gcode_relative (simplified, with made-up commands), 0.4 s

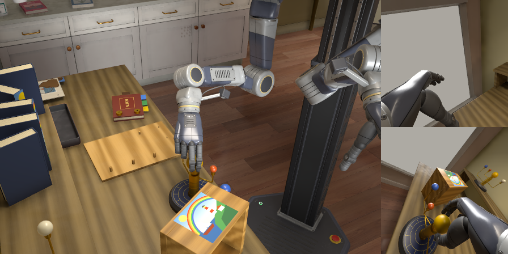R 497 -186 154, 9 7 -99, 80 59 11, 50, tips 15 14 124, 23 79 125, 6 79 125, -10 40 66, -21 39 60. L 582 242 388, 52 -5 -85, -58 -76 -31, 96, tips 15 12 123, 21 -106 124, 4 -106 125, -13 -107 122, -28 -104 102. Base. Camera 1170 270 847, -67 -47 -58, -58 82 1

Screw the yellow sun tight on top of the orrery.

T1 G91 G1 X0.0 Y0.5 Z0.5 A0.3 B-0.3 C46.3 S41.9
T1 M100 (thumb) 0.0 2.4 0.0
T1 M100 (index) -0.5 -5.2 0.0
T1 M100 (middle) 0.0 -4.6 0.0
T2 G91 G1 X0.4 Y-0.2 Z-0.2
